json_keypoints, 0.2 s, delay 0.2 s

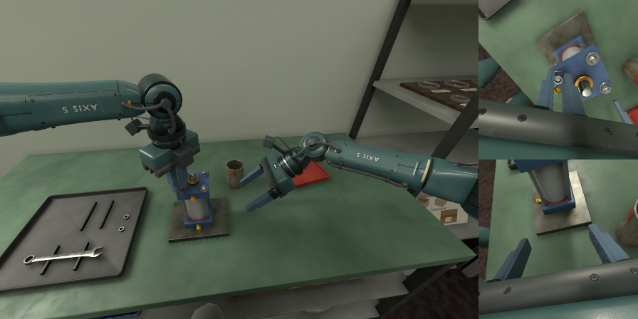R 492 -84 94, -1 77 -64, 100 0 -1, 85. L 469 81 168, 0 1 -100, 73 -68 -1, 13. Base. Camera 115 -11 501, 79 -10 -61, -13 -99 0
{"right": {"points": [492.8, -176.0, 170.8, 438.9, -84.1, 94.5, 544.3, -83.7, 93.4]}, "left": {"points": [469.3, 79.3, 287.7, 480.8, 70.0, 167.5, 456.9, 92.1, 167.9]}, "base": [0.0, 0.0, 0.000]}

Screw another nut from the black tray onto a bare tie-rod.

{"right": {"points": [493.0, -176.1, 170.5, 439.2, -84.2, 94.2, 544.5, -83.8, 93.1]}, "left": {"points": [468.4, 79.0, 286.6, 465.4, 65.7, 166.5, 470.3, 94.4, 166.7]}, "base": [0.0, -0.1, 0.000]}
